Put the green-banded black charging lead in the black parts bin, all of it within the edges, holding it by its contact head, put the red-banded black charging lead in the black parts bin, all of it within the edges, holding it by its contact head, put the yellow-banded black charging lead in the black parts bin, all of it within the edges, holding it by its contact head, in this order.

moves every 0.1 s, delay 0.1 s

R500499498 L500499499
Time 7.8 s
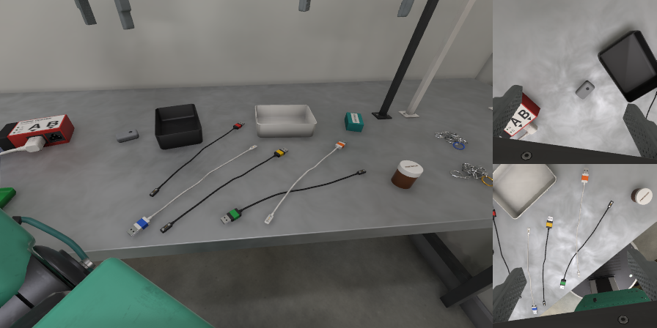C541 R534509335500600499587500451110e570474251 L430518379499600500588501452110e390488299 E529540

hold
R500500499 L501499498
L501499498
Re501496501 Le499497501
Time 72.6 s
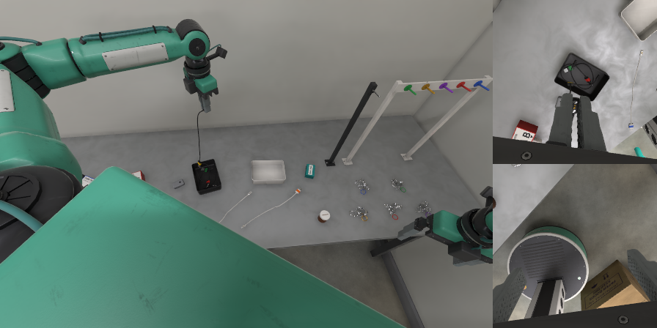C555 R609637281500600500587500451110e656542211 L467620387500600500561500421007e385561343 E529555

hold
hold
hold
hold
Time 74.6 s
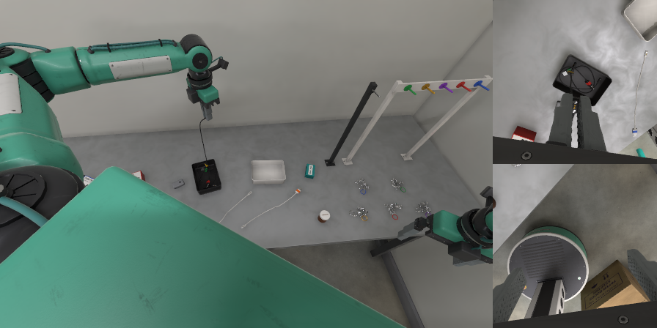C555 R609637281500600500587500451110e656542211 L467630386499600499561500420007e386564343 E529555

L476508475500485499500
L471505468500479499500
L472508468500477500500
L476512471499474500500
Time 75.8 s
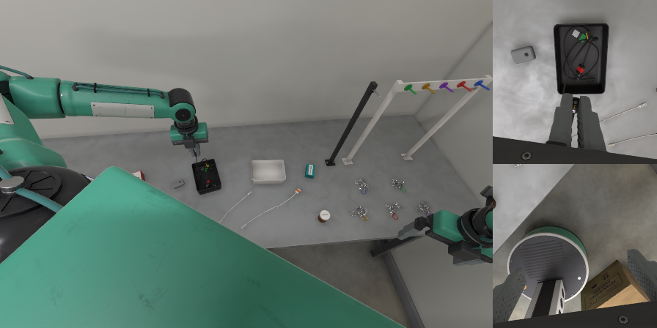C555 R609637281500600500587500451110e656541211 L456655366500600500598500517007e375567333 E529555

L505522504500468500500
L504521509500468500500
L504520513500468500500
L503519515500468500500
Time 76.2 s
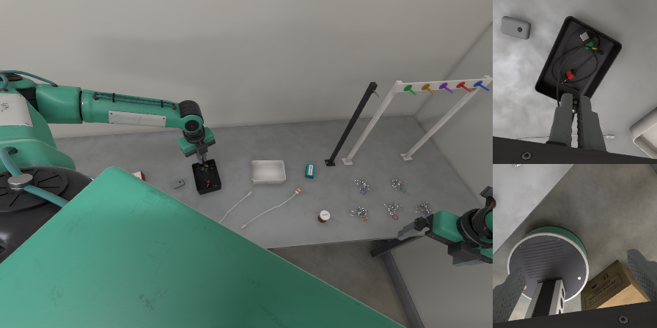C555 R609637281500600500587500451110e656542211 L459665368500600499579501562007e380572337 E529555

L502519514501468500500e512510508
L499520510501467500500e510509506
L495520507500468500500e505509502
L487520503500468500500e501509498
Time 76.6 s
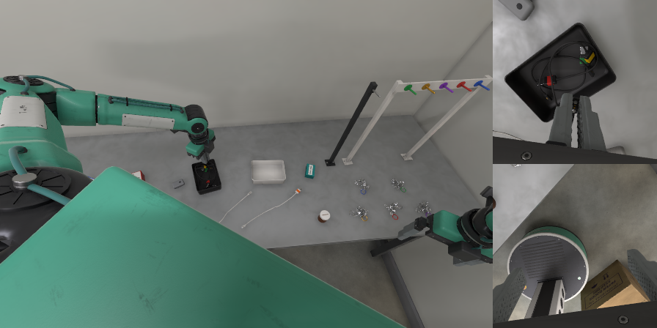C555 R609637281500600500587500451110e656542211 L459674374500600500540500591007e385577339 E529555

L482521501500469500500e497506496
L481525500501474500500
L485530499501481500500
L492530498500489500500
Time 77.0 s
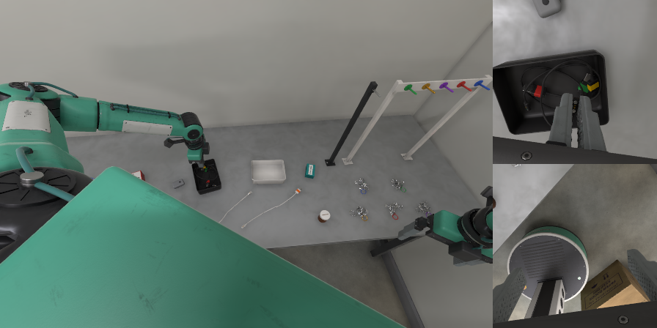C555 R609636281500600500587500451110e656541211 L453684375500600500497500600007e384579338 E529555

L497524499
L500513499
L500504499
hold
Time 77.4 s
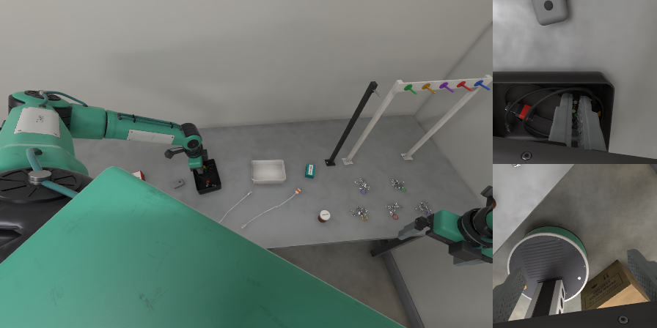C555 R609637281500600500587500451110e656541211 L451695375500600499487501599007e386584338 E529555

hold
hold
hold
L500498499
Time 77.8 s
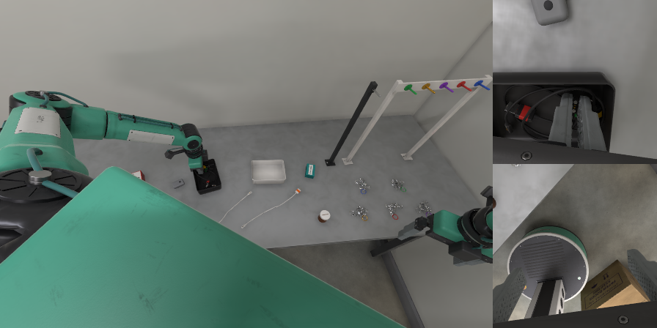C555 R609636281500600500587500451110e656541211 L451695375500600499488501599007e386584338 E529555

hold
L500498499
hold
hold
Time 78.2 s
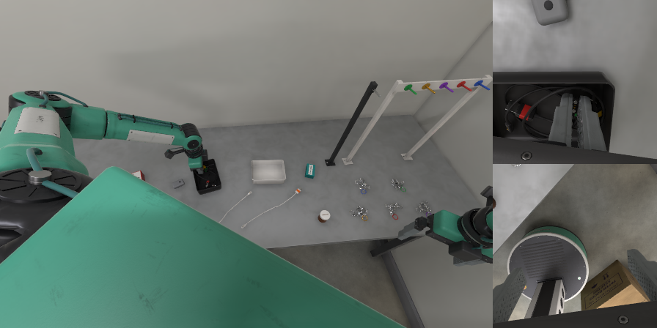C555 R609636281500600500587500451110e656541211 L451694375500600499488501599007e386584338 E529555

hold
L502499495501506500500
L504499491501512500500
L504499489501514500500
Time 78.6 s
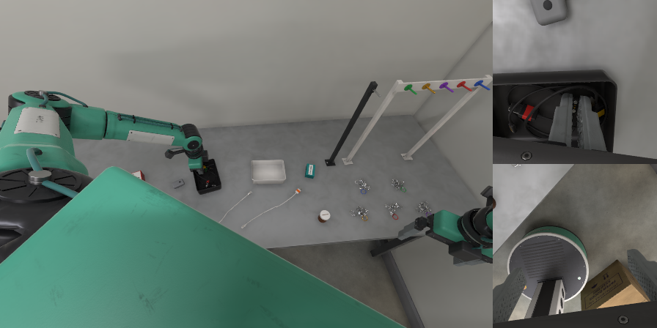C555 R609636281500600500587500451110e656541211 L452694374500600500494500600007e386584338 E529555

L503499490500513500500
L502499494
L501499498500502500500
hold
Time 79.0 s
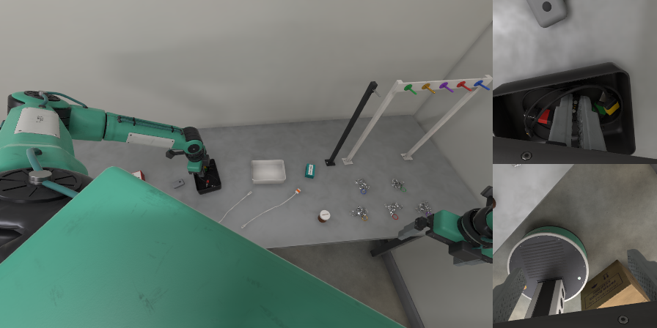C555 R609636281500600500587500451110e656541211 L453694371500600500508500600007e386584338 E529555

hold
hold
L500499499500500500511
hold
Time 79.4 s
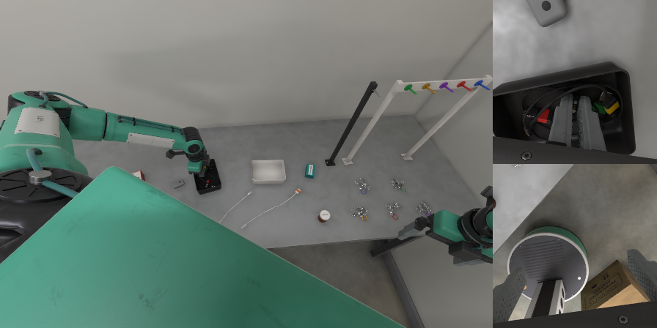C555 R609637281500600500587500451110e656541211 L453694371500600500508500600007e386584338 E529555

hold
hold
hold
hold
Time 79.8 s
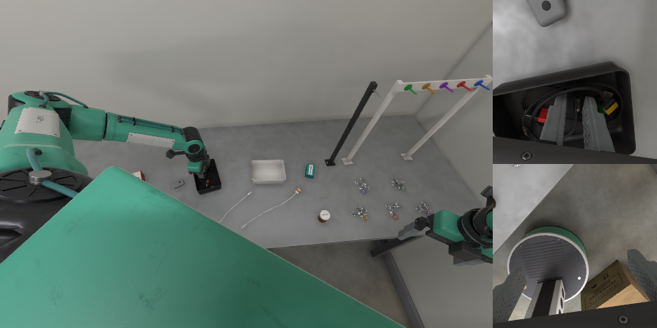C555 R609637281500600500587500451110e656541211 L453694371500600500508500600018e386584338 E529555

hold
hold
hold
L500486499
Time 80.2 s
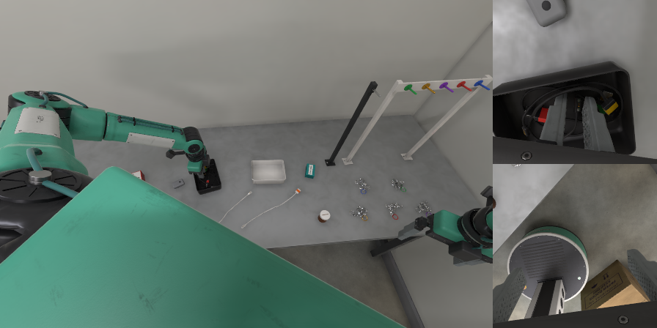C555 R609636281500600500587500451110e656541211 L453694371500600500508500600018e386584338 E529555

L500471498500503500504e493485499
L505460493500514500500e491480499
L511458485500527500500
L520470474500537500500
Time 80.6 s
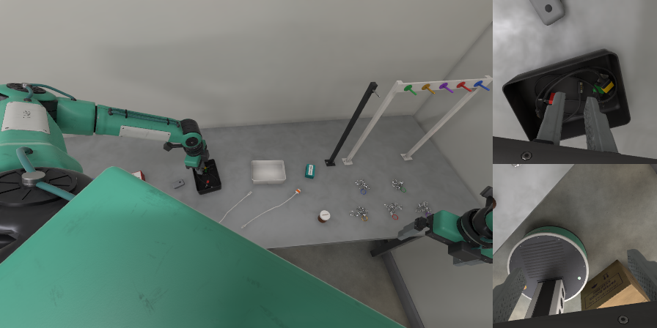C555 R609637281500600500587500451110e656541211 L455682369500600500523500597022e383579337 E529555

L528485465500541500500
L532495460500542500500
L533499459500543500500e519509513
L532500459500543500500e521510514
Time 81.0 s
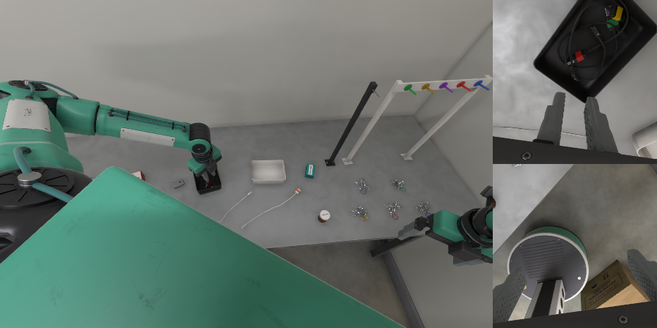C555 R609637281500600500587500451110e656542211 L466676355500600500574500567022e384578339 E529555

L531499460500542500500e525511515
L531499459500543500500
L532499460500542500500
L532500459500542500500
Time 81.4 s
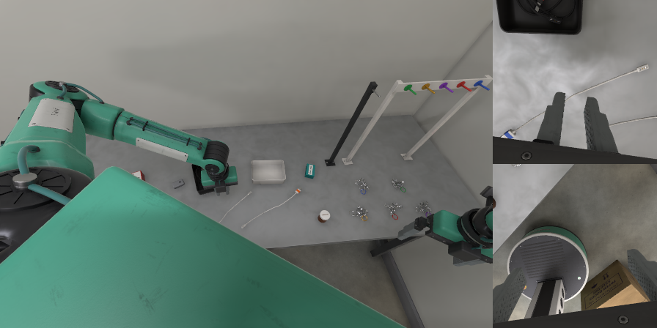C555 R609637281500600500587500451110e656542211 L480676338500600500600500508022e394583345 E529555

L531502460500542500500e540514516
L529511463500543500500e544515515
L525523468500541500500e543518511
L516532477499532500500e534519505
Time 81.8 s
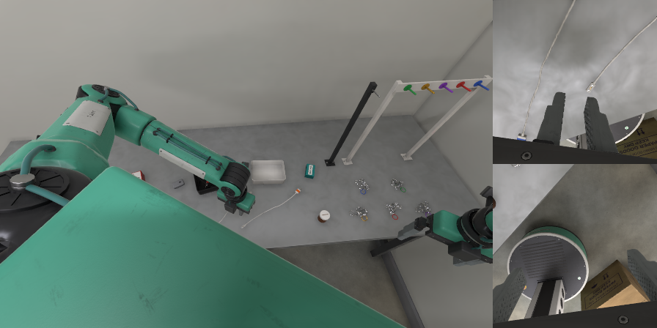C555 R609637281500600500587500451110e656542211 L493680322500600500585500447022e411590351 E529555

L508535487500522500500e523517501
L502530495500511499500e513513498
L500522499
L499511500500500500500
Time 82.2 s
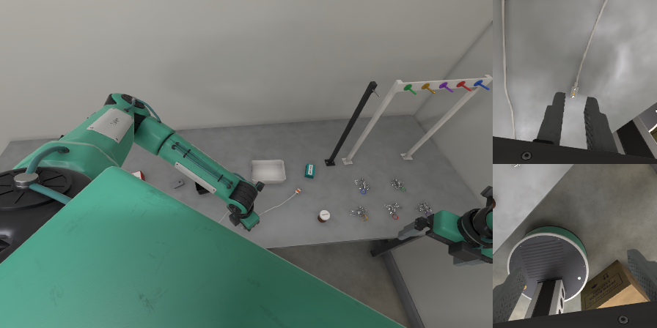C555 R608637281500600500587500451110e656542211 L497694317500600500567500425022e422597352 E529555

L499503499
hold
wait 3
L499500500
L498500500
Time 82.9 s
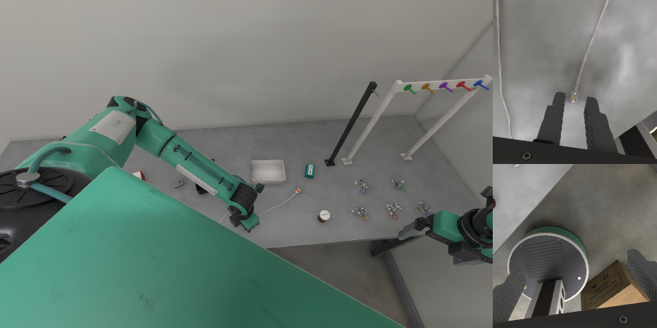C555 R609637281500600500587500451110e656542211 L497695317500600500567500426022e422598352 E529555

hold
hold
hold
L499500499
L499503499
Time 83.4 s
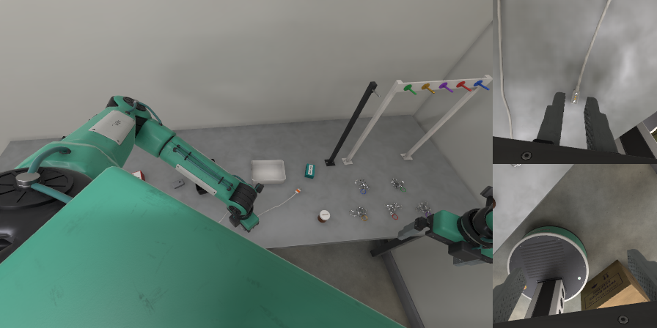C555 R609637281500600500587500451110e656542211 L497696317500600500567500426022e422598351 E529555

L499505498
L500505498
L500504499
L499505500
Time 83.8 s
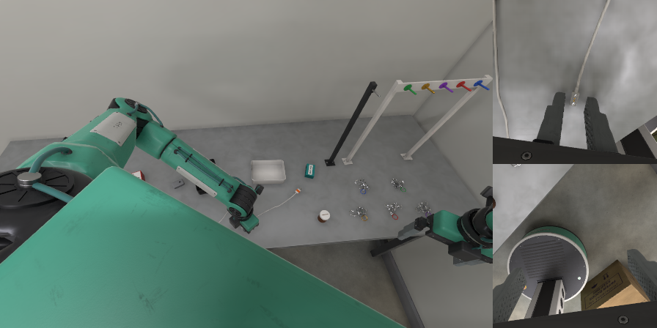C555 R609637281500600500587500451110e656542211 L497698317500600500567500426022e422599351 E529555

L499505499
L499505499
L499505499
L499505499
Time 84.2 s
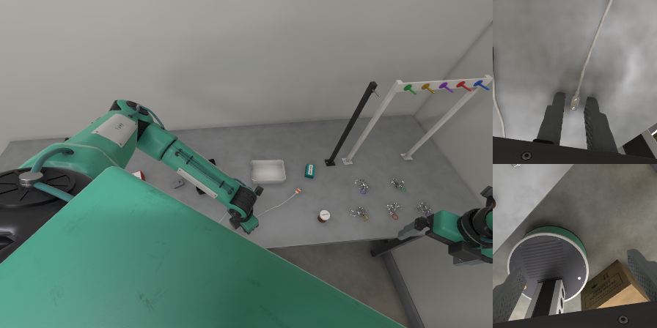C555 R609637281500600500587500451110e656542211 L496700317500600500567500426022e423601351 E529555

L499499499
hold
hold
hold
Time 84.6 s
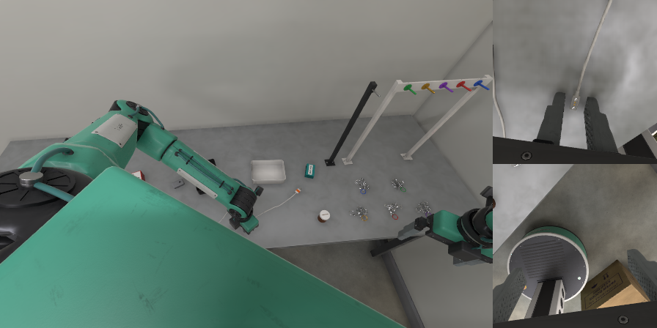C555 R609637281500600500587500451110e656542211 L496700317500600500567500426022e423601350 E529555

hold
hold
L500500500500500499478
hold
hold
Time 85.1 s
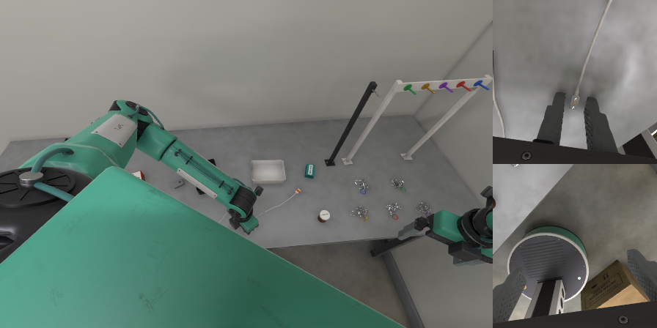C555 R609637281500600500587500451110e656542211 L496700317500600500567500426015e422601350 E529555

hold
hold
hold
L501493497500499500500
L503487495500497500500
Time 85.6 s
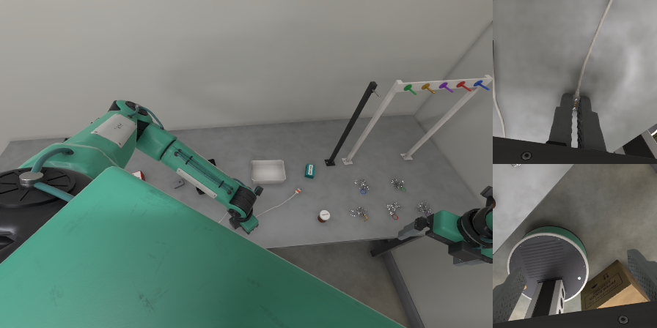C555 R609637281500600500587500451110e656542211 L496700317500600500567500426007e422601350 E529555

L509485489500493500500
L515487482500490500500
L519492477500488500500
L519499477500487500500e522517495
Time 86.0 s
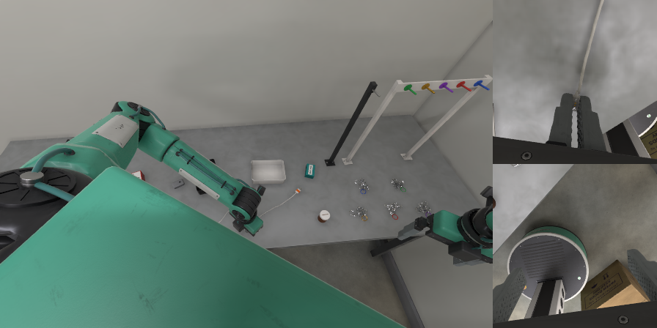C555 R609637281500600500587500451110e656542211 L501694312500600500574500432007e425602350 E529555

L515507481500490500500
L509512488500493500500
L504512493
L501509497500498500500
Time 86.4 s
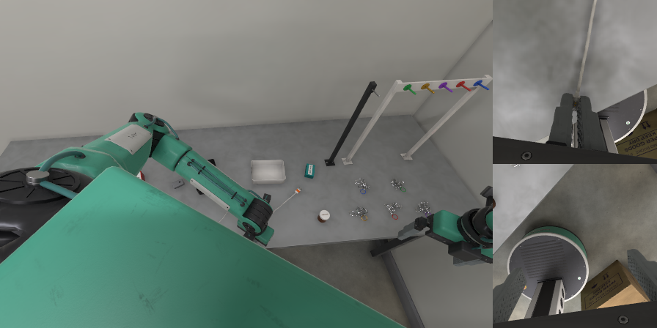C555 R608637281500600500587500451110e655542211 L507697305500600500583500444007e432609348 E529555

L500505498
hold
hold
hold
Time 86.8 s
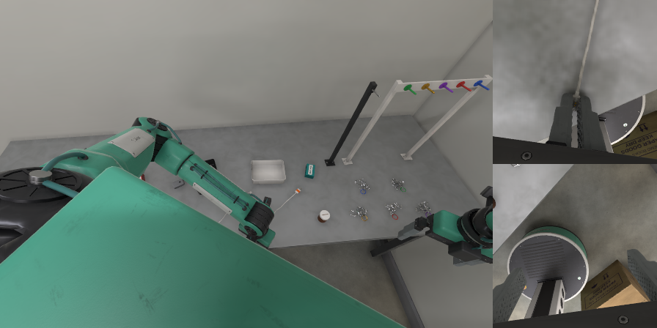C555 R608637281500600500587500451110e656542211 L508699304500600500584500446007e433611346 E529555

L499499500500500499511
L499497500
L499486500
L500473499500500500504
L503458499e502482512
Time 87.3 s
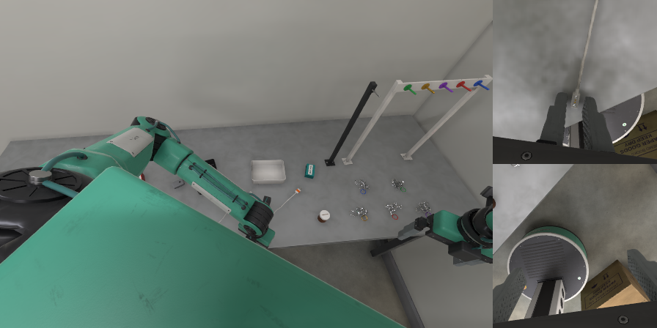C555 R609637281500600500587500451110e656542211 L508697304501600500584499446018e432610347 E529555

L507446498500500500517e508478515
L517443498e518480514
L525449496500500501511e528486511
L527457496e531488509
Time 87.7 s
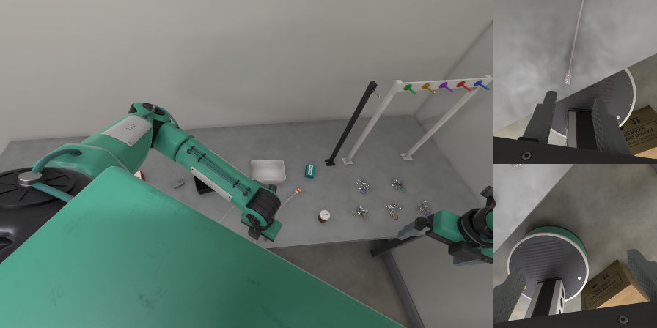C555 R609637281500600500587500451110e656542211 L512676304501600500584499446039e435602352 E529555

L522468496e526491506
L512482497e515494504
L503494499
hold
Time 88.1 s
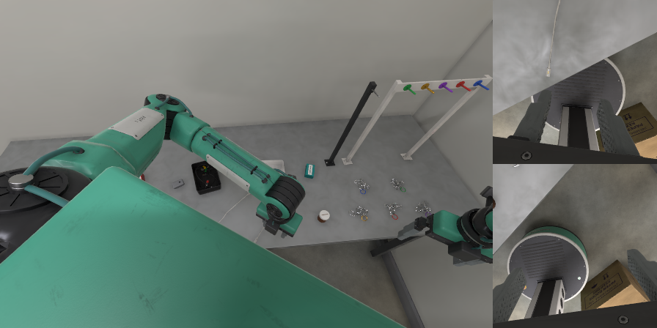C555 R608637281500600500587501451110e655542211 L521662302500600500584500446050e445599355 E529555

hold
hold
L499500499
hold
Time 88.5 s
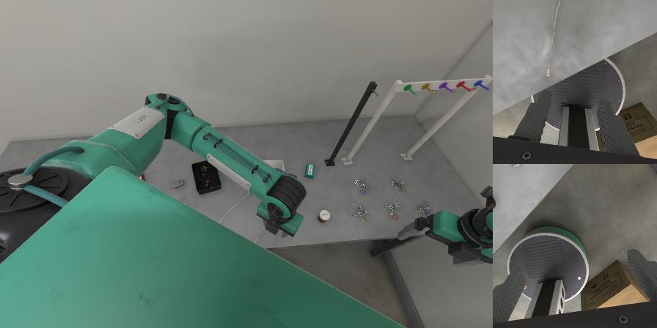C555 R608637281500600500587500451110e656542211 L521662302500600500584500446050e446598355 E529555

L499500499
hold
L498500499
hold
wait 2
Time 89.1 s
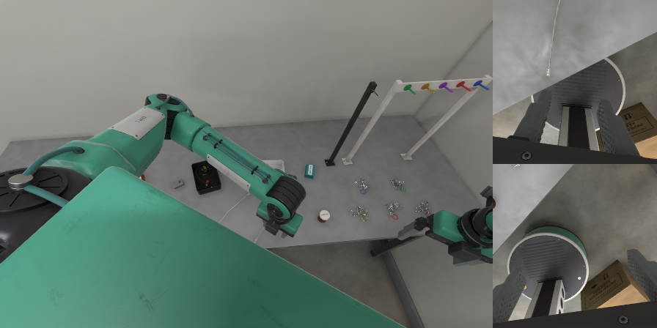C555 R608637281500600500587500451110e656542211 L521662302500600500584500446050e446599355 E529555

hold
hold
hold
hold
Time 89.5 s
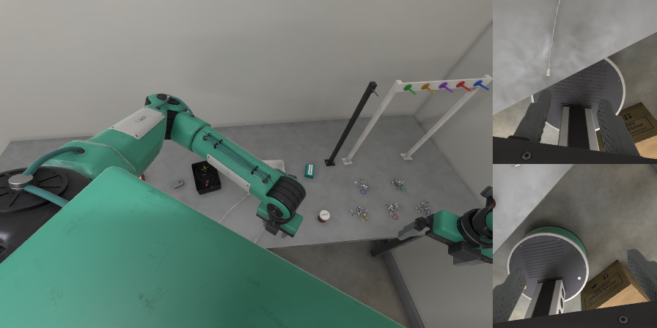C555 R608637281500600500587500451110e656542211 L521662302500600500584500446050e446599355 E529555

hold
hold
hold
hold
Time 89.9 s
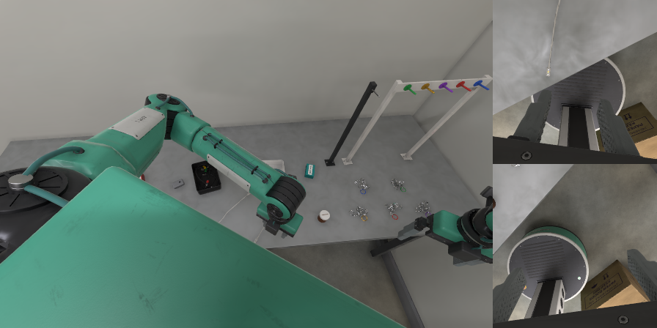C555 R608637281500600500587500451110e656542211 L521662302500600500584500446050e446599355 E529555

done
